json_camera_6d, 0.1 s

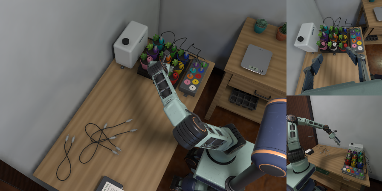R 95 -154 1444, 13 -17 98, 98 19 -9, 90. Base. Camera 1511, 0 -50 -87
{"arm": {"position": [0.095, -0.154, 1.444], "rotation": [0.170, -0.967, -0.192, 0.977, 0.190, -0.092], "gripper": 0.090}, "base": [0.000, 0.000, 0.000]}

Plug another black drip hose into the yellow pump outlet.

{"arm": {"position": [0.095, -0.154, 1.445], "rotation": [0.170, -0.967, -0.192, 0.977, 0.190, -0.093], "gripper": 0.090}, "base": [0.000, 0.031, 0.000]}
